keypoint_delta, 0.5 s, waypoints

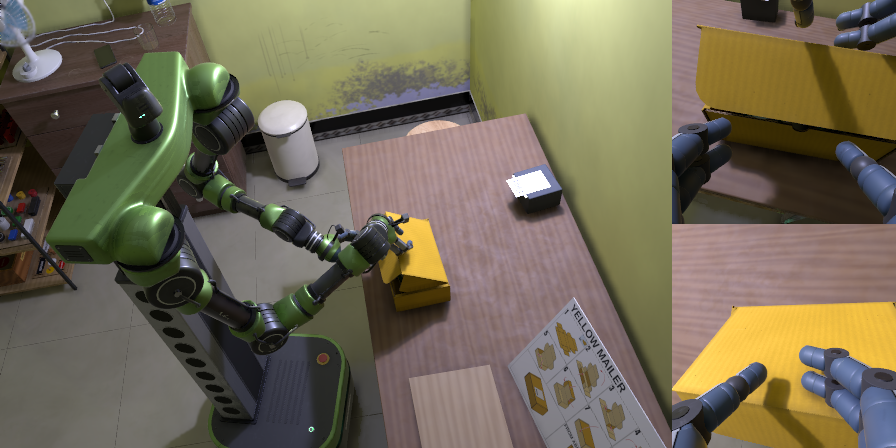R -37 1396 1071, 43 84 34, 30 22 -93, 26, tips 0 -22 145, 12 21 146, -12 21 147. L -154 1448 1075, 79 57 20, 25 0 -97, 84, tips 0 51 145, 12 -50 147, -12 -50 147. Base. Camera 2339, -12 77 63, 99 16 0

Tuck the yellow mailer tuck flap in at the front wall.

R498501504504501494500499502t500500500i500501501m500500501 L517496506500501500500500500t500500500i500500500m500500500 B500500500
